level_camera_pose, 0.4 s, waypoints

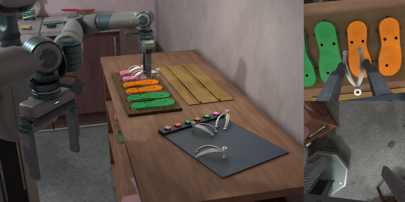R -243 503 866, 0 100 0, -49 0 -87, 128. L -41 639 1890, 0 100 -1, -25 1 97, 45. Base. Camera 753, -1 38 92, 100 3 0
R439626467500600500451500413128 L490660722500600499475501597045 B500500500

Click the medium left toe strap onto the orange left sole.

R439626466500600500451500413128 L482665745500600500493500600036
